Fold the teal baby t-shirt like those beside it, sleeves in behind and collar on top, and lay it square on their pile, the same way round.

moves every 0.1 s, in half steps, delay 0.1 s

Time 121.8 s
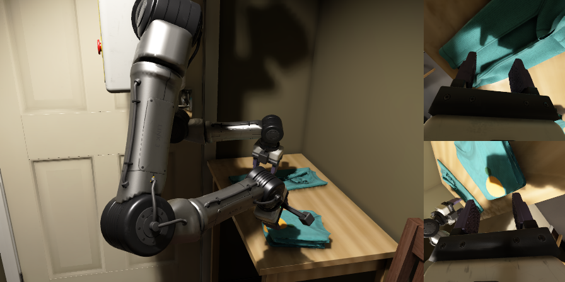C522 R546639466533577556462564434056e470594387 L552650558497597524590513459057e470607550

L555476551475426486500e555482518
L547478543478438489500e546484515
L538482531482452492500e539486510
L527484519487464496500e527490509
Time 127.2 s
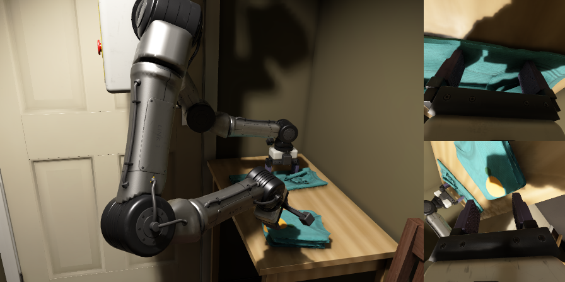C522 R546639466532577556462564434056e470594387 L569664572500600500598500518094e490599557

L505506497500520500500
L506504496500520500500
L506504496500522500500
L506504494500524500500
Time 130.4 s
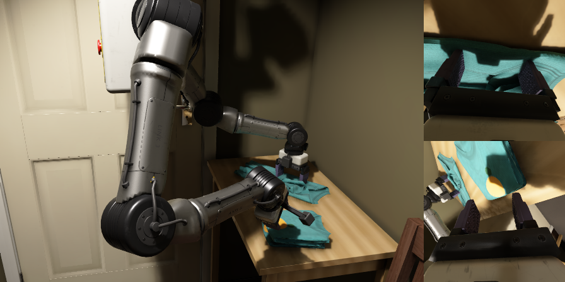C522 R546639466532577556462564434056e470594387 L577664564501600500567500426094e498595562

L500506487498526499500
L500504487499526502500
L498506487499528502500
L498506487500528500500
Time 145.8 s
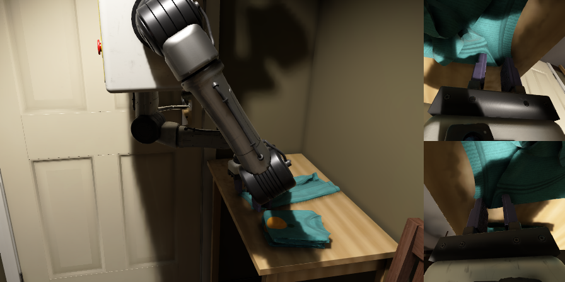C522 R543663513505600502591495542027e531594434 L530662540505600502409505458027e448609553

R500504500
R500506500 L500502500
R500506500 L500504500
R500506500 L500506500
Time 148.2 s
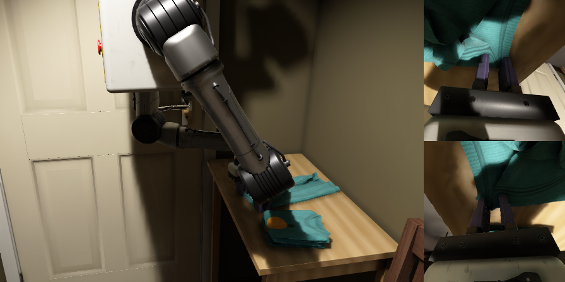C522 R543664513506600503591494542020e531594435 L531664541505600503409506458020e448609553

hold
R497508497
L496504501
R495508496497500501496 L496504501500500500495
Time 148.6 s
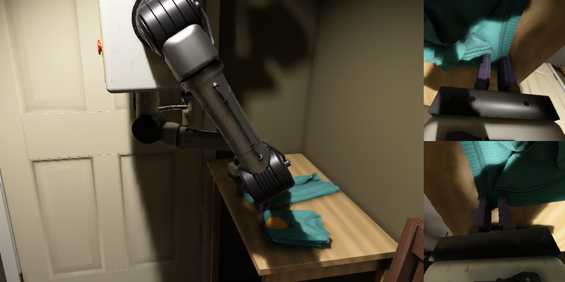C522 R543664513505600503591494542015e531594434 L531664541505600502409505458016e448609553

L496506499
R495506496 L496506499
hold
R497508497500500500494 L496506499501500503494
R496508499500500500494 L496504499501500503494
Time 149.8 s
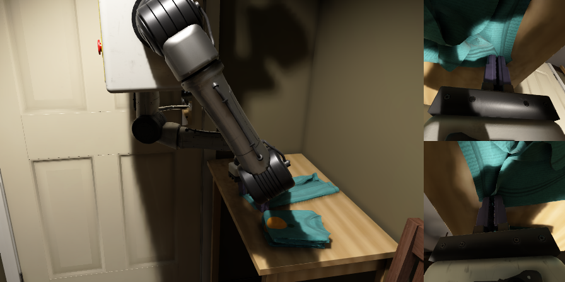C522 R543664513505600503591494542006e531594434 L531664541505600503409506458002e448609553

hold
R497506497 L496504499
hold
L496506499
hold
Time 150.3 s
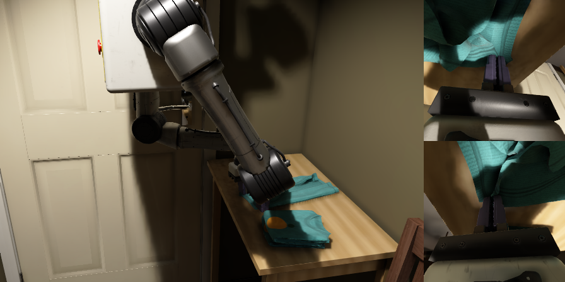C522 R543664513505600502591494542004e531594435 L531664541505600503409506458002e448609553

hold
R497508497
hold
hold
R495506496
hold
hold
R497508497
hold
R497506497
hold
L496504499
hold
L496506499
hold
hold
R497508497
hold
hold
R497506497
hold
hold
R497508497 L496504499
hold
L496506499
R497506497
hold
hold
R497508497
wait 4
R497506497
hold
L496504499
R497508497
L496506499
hold
R497506497
hold
hold
R497508497
hold
hold
L496494499
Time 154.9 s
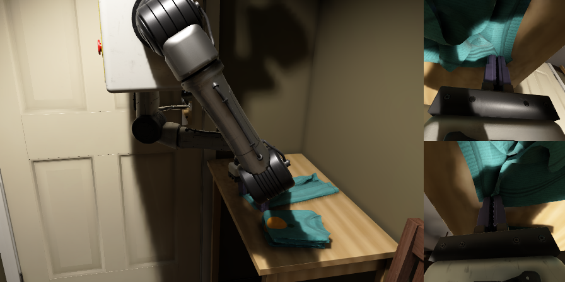C522 R543664513505600502591494542004e531594435 L531664541505600503409506458002e448609553

L496488499
L498484499
L498482499
L498488499
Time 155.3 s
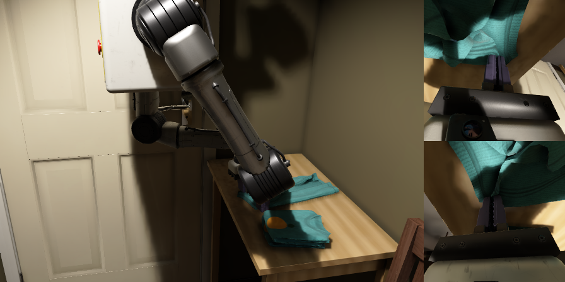C522 R543664513505600502591494542004e531594435 L530661541505600503409505458001e448609554

L498496499500500500495
hold
hold
hold
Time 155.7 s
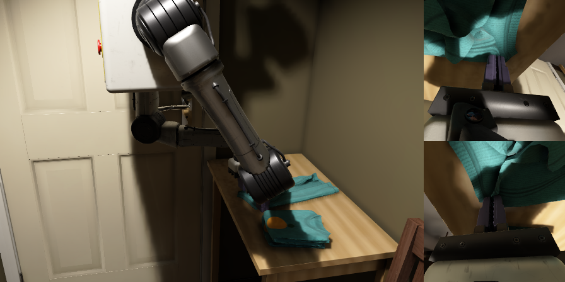C522 R543664513505600502591494542004e531594435 L530660540505600503409505458000e448609554

hold
hold
L500500500500500500533
hold
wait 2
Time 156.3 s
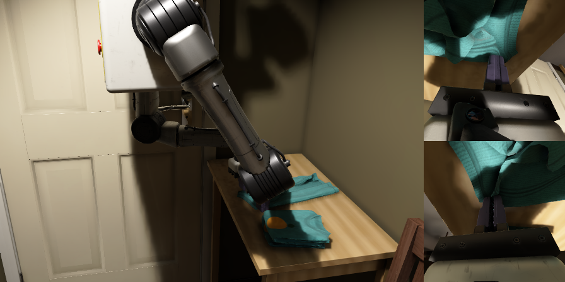C522 R543664513505600502591494542004e531594435 L530660541505600503409505458003e448609554

hold
hold
hold
hold
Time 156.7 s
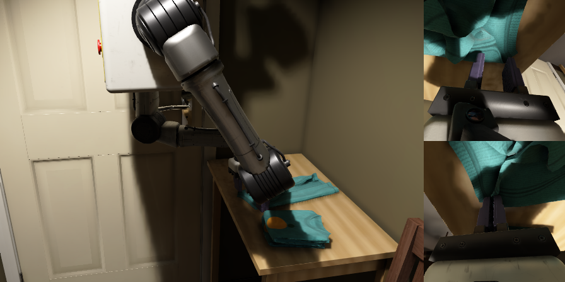C522 R543664513505600502591494542004e531594435 L530660541505600503409505458033e448609554

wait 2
L498502499
L498504499
L498506499499500497500
L499506497
L499508497
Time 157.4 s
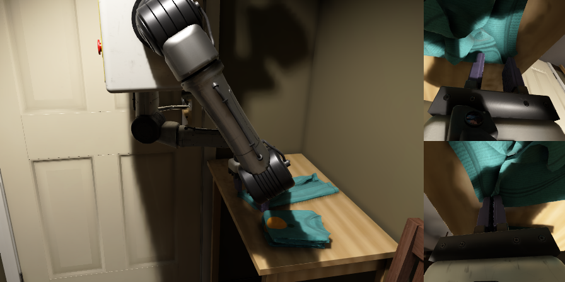C522 R543664513505600502591494542004e531594435 L530661540505600502409506458033e447609554

L501506498
L500504500501500498500
hold
hold
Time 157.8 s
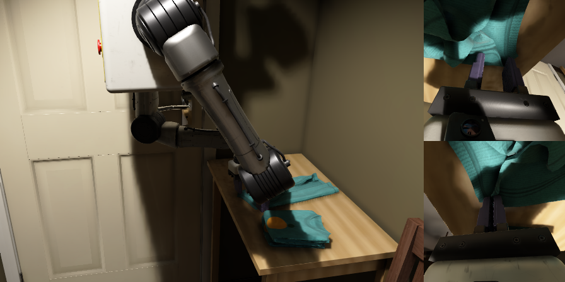C522 R543664513505600502591494542004e531594435 L531662540506600502409507458033e447609554

hold
L498502499
L498506499
L498508499
L500508500
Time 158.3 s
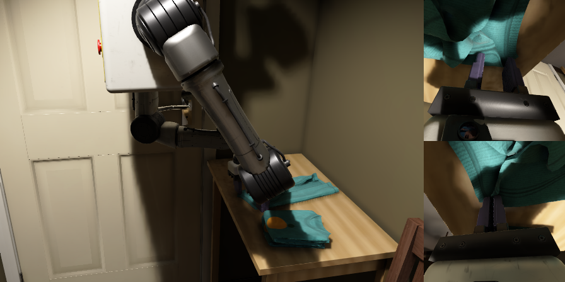C522 R543664513505600502591494542004e531594435 L530663540507600503409507458033e447609554

L501506498
L501506498
L500508500
L500508500
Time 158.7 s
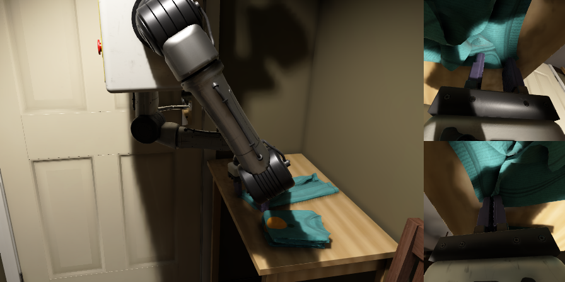C522 R543664513505600502591494542004e531594435 L531664540507600503409507458033e447609554

L498508499
hold
L497506501
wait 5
L498506499502500501495
hold
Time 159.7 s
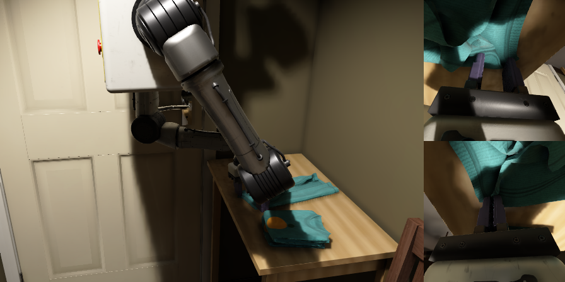C522 R543664513505600502591494542004e531594435 L531664540507600502409507458033e448609554

hold
hold
hold
L497504501
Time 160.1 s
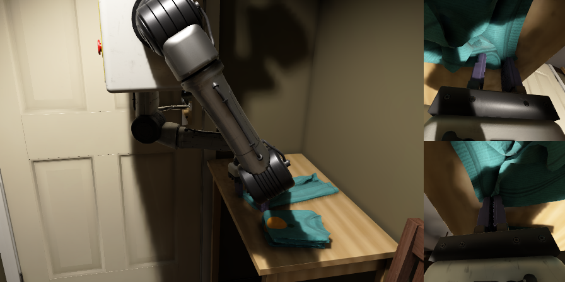C522 R543664513505600502591494542004e531594435 L531664540506600503409507459029e448609554

L497504501500500500496
L498506499
hold
hold
L498506499500498500496
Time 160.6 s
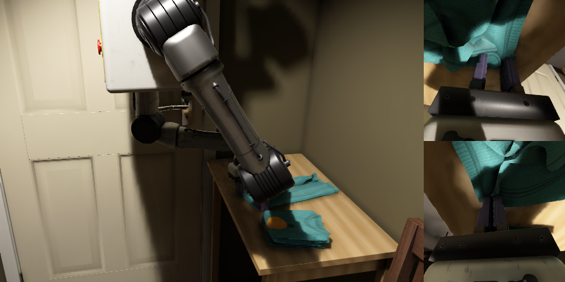C522 R543664513505600502591494542004e531594435 L531664540507600502409507459025e448609554

hold
L496506501
hold
L496506499501500503496
hold
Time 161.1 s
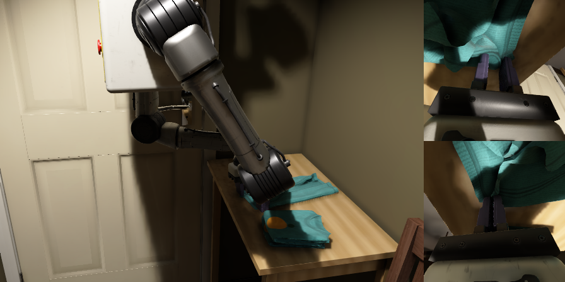C522 R543664513505600502591494542004e531594435 L531664540507600502410507458021e448609554

hold
L497506501500500500500
L497506501500500500494
hold
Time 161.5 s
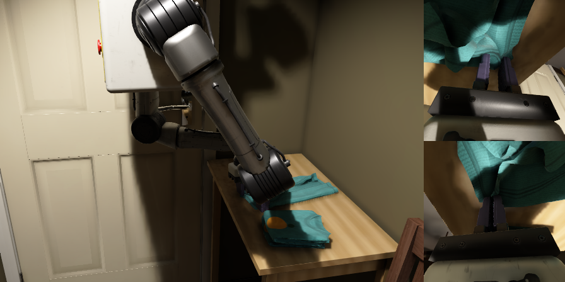C522 R543664513505600502591494542004e531594435 L531664540507600502410507458014e448609554

hold
hold
L496508499500500500493
L496508499499500502493
hold
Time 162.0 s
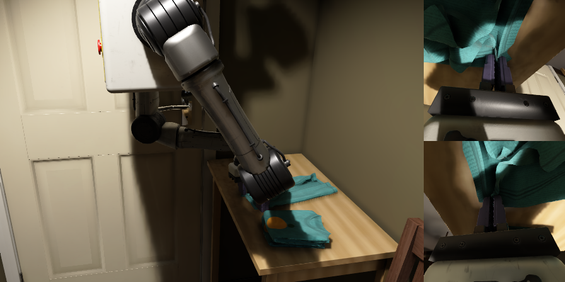C522 R543664513505600502591494542004e531594435 L531664540507600502410508458006e448609554

hold
L494506500
L494506500502500501490
hold
hold
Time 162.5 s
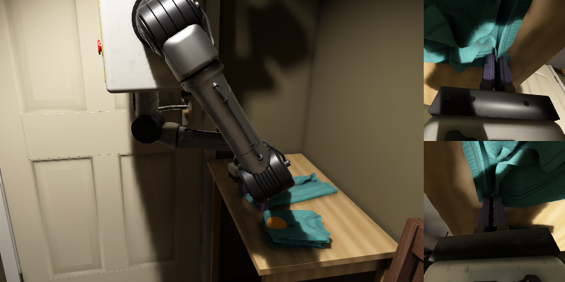C522 R543664513505600502591494542004e531594435 L531664540507600503410508458006e448609554

hold
hold
L496508499
hold
hold
L496506499
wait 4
R497502497 L496502501
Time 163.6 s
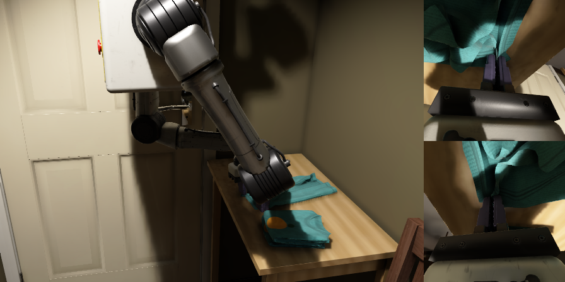C522 R543664513505600502591494542004e531594435 L531664540507600503410508458004e448609554

R497490497e497484501 L496490501e500482500
R497472497e497466501 L496472499e500464500
R500456500e500454500 L500454500e500454500
R500448500e503454497 L500446500e499456502
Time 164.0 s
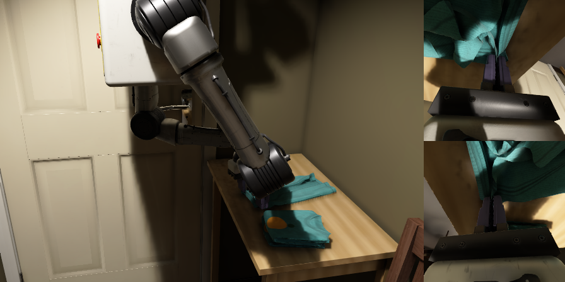C522 R543660513505600502591495542004e531590435 L530660540507600503410507458004e448605554

R500450500e503456497 L500450500e499458502
R500456500e501458498 L500458500e500458500
R500464500e497460501 L500466500e501458498
R500478500e494464504 L500476500e503462499
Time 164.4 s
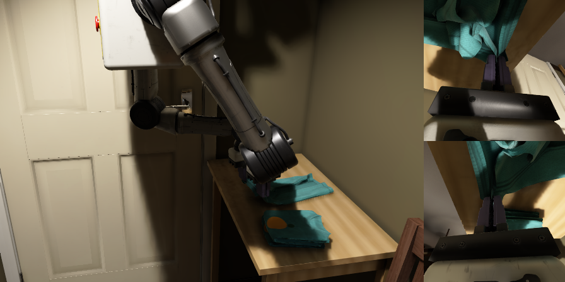C522 R543649513505600502591495542004e531581434 L530649540507600503410507458004e448596554

Le502480501
hold
hold
hold
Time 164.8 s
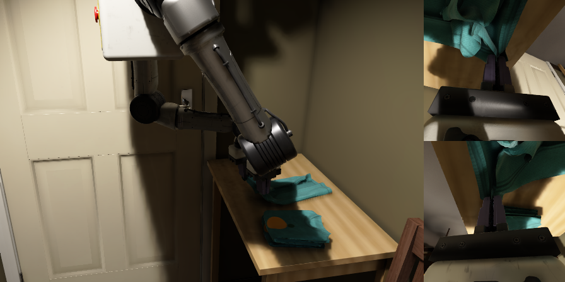C522 R543648513505600502591495542004e530577435 L530647540507600503410507458004e448591554

hold
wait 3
R502486501503500497500 L502490501501502498500
R504474499504502493500 L504480501501504496500
R508470501505502491500 L506474500502504494500
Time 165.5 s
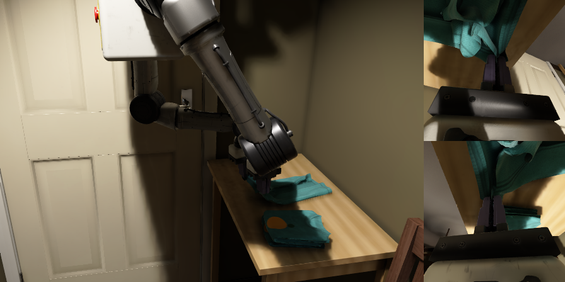C522 R543647513506600503591494542004e531576434 L531647540507600503409508458004e448591554

R508468501505500491500 L508470501504502493500
R509464499504500489500 L508466501505500491500
R511462499504500489500 L508464501506500489500
R510462501506500489500 L510462501506500489500
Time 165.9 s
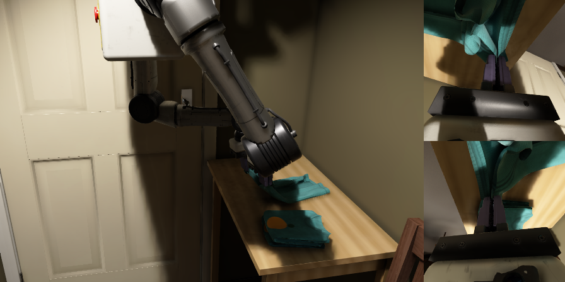C522 R545639513513599506590486541004e532575431 L532640540513599505409514460004e447591555

R513458500506500489500 L513460500504500489500
R513456498506500487500 L515456501504500487500
R515454501504500487500 L514456502507500485500
R515454501504500487500 L515456501506500487500e497500495
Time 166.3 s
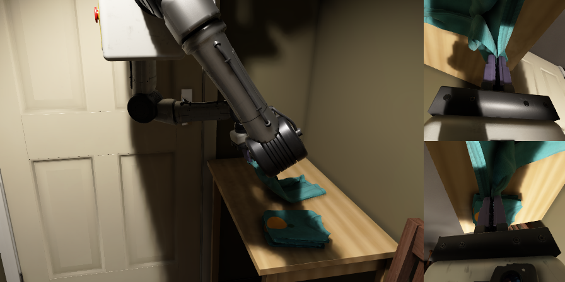C522 R547630513521597510589476540004e534574427 L535631540521597509411523461004e446591556

R516452501507500485500 L516454501506500487500
R517452499507500485500 L517452499507500485500
R517450499507500485500 L516450501507500483500
R519450500507500485500 L518452502507500485500
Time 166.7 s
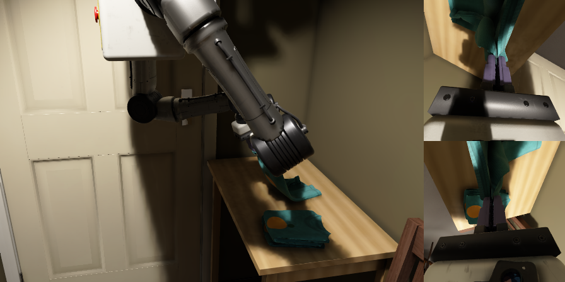C522 R550620513531594514586466538004e536571425 L538621541531594513414534462004e446591555

R519450500507500485500 L521452500507498485500
R521450500507500483500 L521452500507498485500
R523450501506500483500 L521452500506500483500
R523450501505500485500 L523452501506500483500
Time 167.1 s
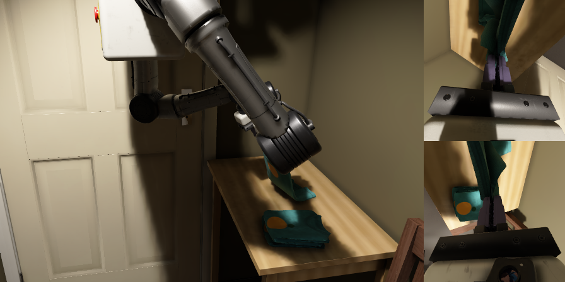C522 R555609513541589519581454536004e539569422 L542611541541589518418545464004e448591555

R523450501507500485500 L524452504507500485500
R523452499507500483500 L523452499507500485500
R525452500507500483500 L523452499507500483500
R525454500507500485500e519482494 L525454500507500485500
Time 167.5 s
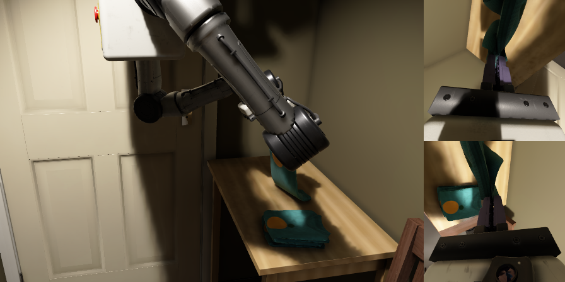C522 R559598513551583523575444534003e542566421 L547600541551583522424556466004e451591556

R527454500507500485500 L525456502507498485500
R527456500507500485500 L525456502507498485500
R525458502507498485500 L525458502507500485500
R525458502506498487500 L525460502507500485500
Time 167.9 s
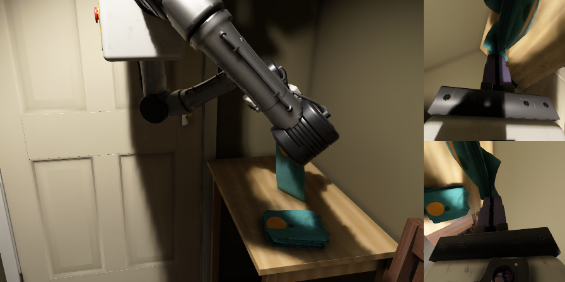C522 R565588513560575528569434531003e545563419 L552590541559576527431565468004e456591556

R527460500506500487500 L525462500506498487500
R525462500506500487500 L525464500506498487500
R525464500504500487500 L525466502506500487500
R523466501504498489500 L523468501506500489500
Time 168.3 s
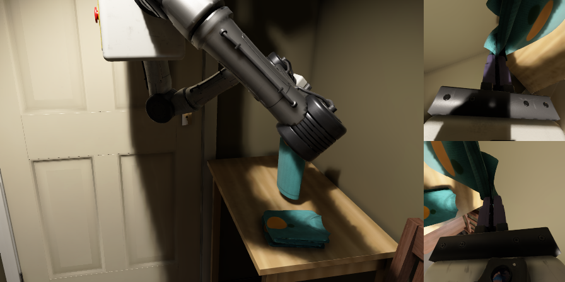C522 R571580513566568531562427528003e548559418 L558582541566568531438573471004e462591555

R523470501506498489500 L521468500504498489500
R523472499506500489500 L519472500504498489500
R521474500505500491500 L519474500505500491500
R516476501502500492500 L516478501504500493500
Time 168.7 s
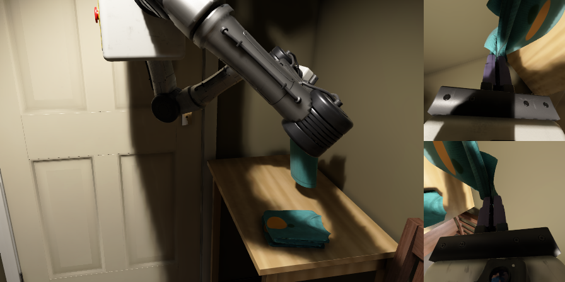C522 R576573513571562534556421526003e550557417 L562575541571562533444579473004e466590555

R515480501502500492500 L515480501504498493500
R508488501 L508488501
L504496501501500498500
hold
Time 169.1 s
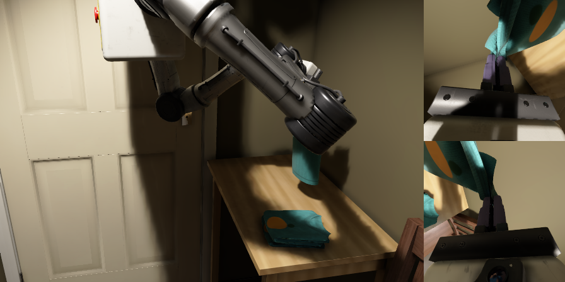C522 R579569514574558535552418525003e551555417 L565571541574558535448582475004e470589555

hold
hold
hold
hold
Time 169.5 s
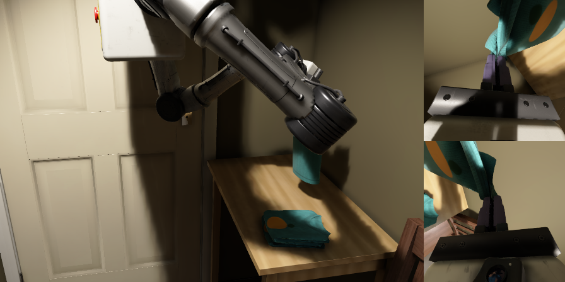C522 R579569513574558535552418525003e551555417 L565571541574558535448582475004e470589555

hold
hold
hold
hold
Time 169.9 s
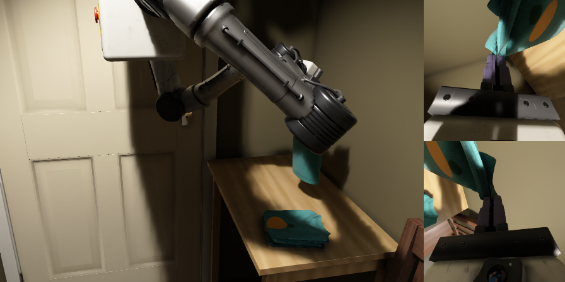C522 R579569514574558535552418525003e551555417 L565571541574558535448582475004e470589555

hold
hold
hold
hold
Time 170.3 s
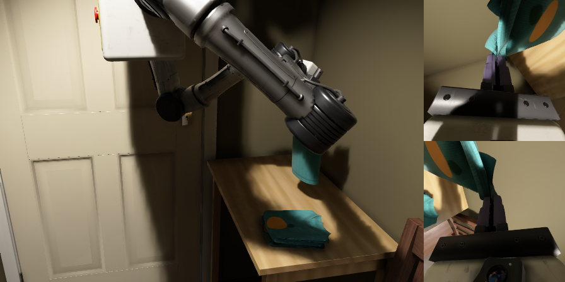C522 R579569514574558535552418525003e551555417 L565571541574558535448582475004e470589555

hold
hold
B508500500
B520499500
